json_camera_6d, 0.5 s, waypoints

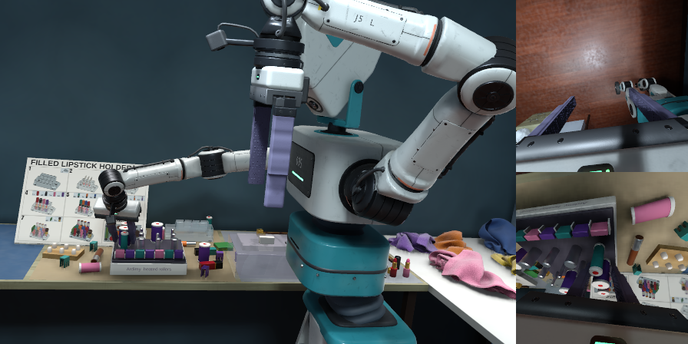R -424 210 1585, -5 70 72, -100 -10 2, 46. L 9 20 714, -10 98 18, -17 -20 97, 128. Base. Camera 1390, 9 -98 -18
{"right": {"position": [-0.424, 0.210, 1.585], "rotation": [-0.083, 0.711, -0.698, -0.995, -0.096, 0.021], "gripper": 0.046}, "left": {"position": [0.009, 0.020, 0.714], "rotation": [-0.981, -0.063, -0.186, -0.171, -0.197, 0.965], "gripper": 0.128}, "base": [0.000, 0.000, 0.000]}

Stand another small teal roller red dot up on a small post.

{"right": {"position": [-0.414, 0.143, 1.580], "rotation": [-0.075, 0.706, -0.704, -0.995, -0.095, 0.010], "gripper": 0.046}, "left": {"position": [0.009, 0.020, 0.714], "rotation": [-0.981, -0.062, -0.186, -0.171, -0.196, 0.965], "gripper": 0.128}, "base": [0.000, 0.000, 0.000]}
